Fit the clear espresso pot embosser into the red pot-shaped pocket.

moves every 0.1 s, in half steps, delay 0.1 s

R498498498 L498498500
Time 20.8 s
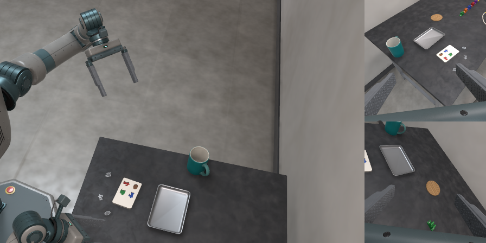C550 R491801386576560525555459427128e400820324 L482792527546565440422498437128e430812617

R498496500 L498496498
R498488500e500492500 L496488498e500488500
R496478500e500482500 L496478498e500478500
R496466498e498468500 L496464500e500466500
R496454498e498458500 L496454500e500454500
R498442498e502446500 L498442500e500442502
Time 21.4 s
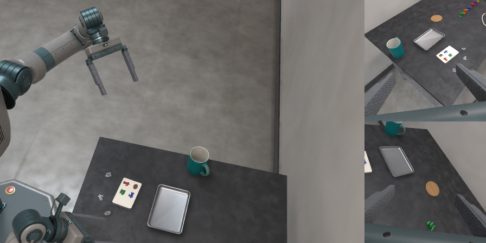C550 R491798386576560525555460427128e400817324 L482789526546565440422498437128e430810617

R498432498e506438500 L498432498e502430504
R498434500e506440500 L498432498e502432504
R496438500e504444502 L496436498e502436502
R496442500e500446502 L496440500e500442500
R496442498e498444500 L496442500e500444500
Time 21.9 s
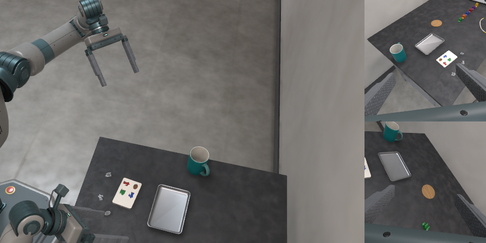C550 R491786386576560525555460427128e400806324 L483777526546565440422498437128e430798617

R498440498e500444500 L498440500e500442500
R498442498e500446500 L498442498e500442500
R498440498e500444502 L498440498e500440500
R498440498e500444500 L496440498e500440500
R496442500e500444500 L496440498e500442500
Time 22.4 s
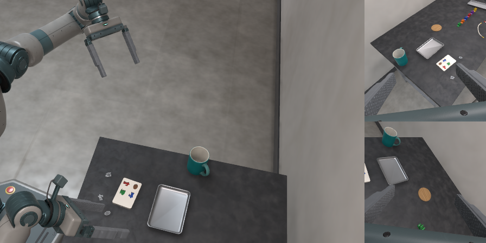C550 R491775386576560525555460427128e400794324 L483766527546565440422498437128e430786617

R496440500e500444500 L496440500e500440500
R496442500e500446500 L498442500e500442500
R498440498e500444500 L498440500e500440502
R498444498e500446500 L496444498e500444500
R498444498e500446500 L496442498e500442500
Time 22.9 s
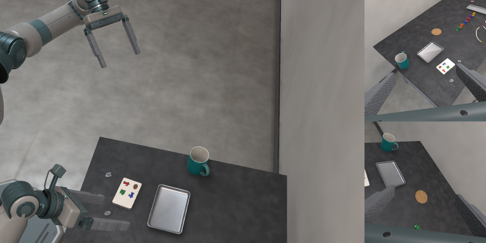C550 R491764386576560525555460427128e400783324 L483754527546565440422498437128e430775617

R496444498e500446500 L496442498e500444500
R496444498e500448502 L496442498e500444500
R496442500e500446502 L496442498e500442500
R496440500e500444502 L496440498e500440500
R498438500e500440500 L498438500e500438500
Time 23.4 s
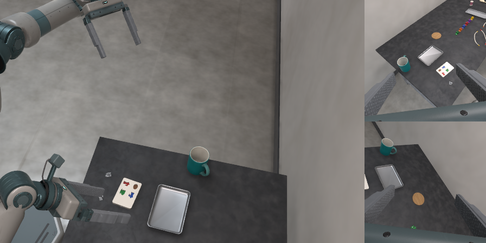C550 R491753386576560525555460427128e400772324 L482743526546565440422498437128e430764617

R498438498e500440500 L498438500e500438502
R498442498e500444500 L498442500e500442500
R496450498e496452500 L496450498e498450500
R496460498e494460500 L496460498e498462498
R496474498 L496474498
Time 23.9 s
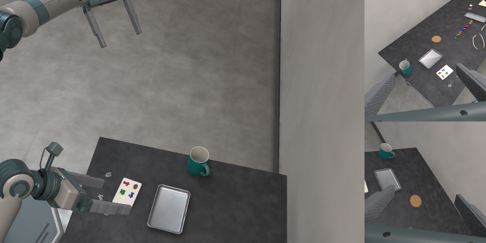C550 R491741386576560525555460427128e400760324 L483732527546565440422498437128e430753617

hold
hold
hold
L510514492500496500494
R496496500 L524536484502492500488
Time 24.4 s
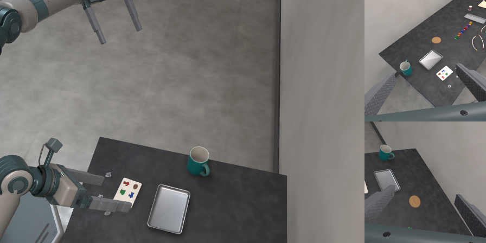C550 R491738386576560525555460427128e400757324 L483729526546565440422498437128e430750617

L546570470504486502500
L562594460504482502494
L572612452504478504500
L570616450504478504494
L556596458504480502500
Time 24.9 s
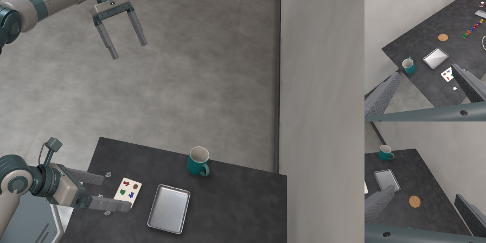C550 R491738386576560525555460427128e400757324 L492743521550567446428498431110e430751617

L540572468502484500500
L526552476502488500500
L520544480502490500500e510434506
L518540480502492500500e512426506
L520540482502490500494e518438502
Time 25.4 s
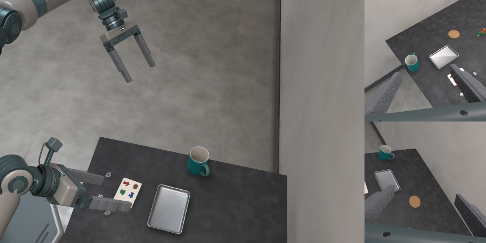C550 R491738387576560525555460427128e400757324 L501759514554570453436498423104e431741618

L520542482500490502500e530492486
L520546482500488502500e538548474
L520548478502490502500e546588462
L520550476502490502500
L520554472502488502494
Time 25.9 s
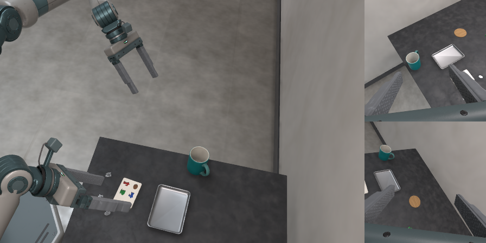C550 R491738386576560525555460427128e400757324 L506768510557571458442498419098e437740615

L526574462504482504500
L530598448504476504494
L532618436504470506500
L530626428504468506494
L518628424504464508500
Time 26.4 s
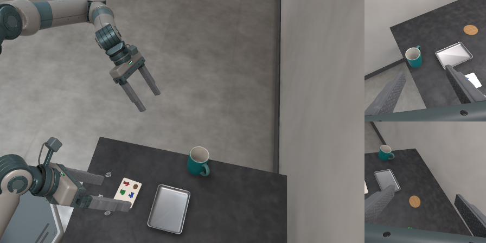C550 R491738386576560525555459427128e400757324 L512784503559573466452498412086e447764601

L508630422506464508494
L492628420504462508500
L482626420504462508494e509608362
L468616420504462508500e514578378
L458608422504464510494e536534398
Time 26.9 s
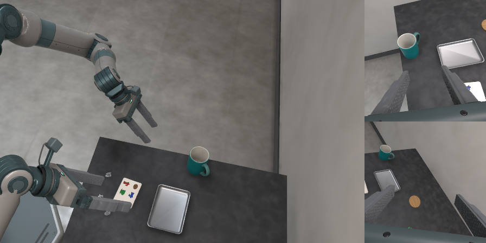C550 R491738386576560525555460427128e400757324 L514810487561577483475498403068e452791574

L444600422502464510500e562492412
L432598422502462510494e574474410
L418594422500462510500e566480398
L404588422500462510500e544500384
L392578424500464510500e524518378
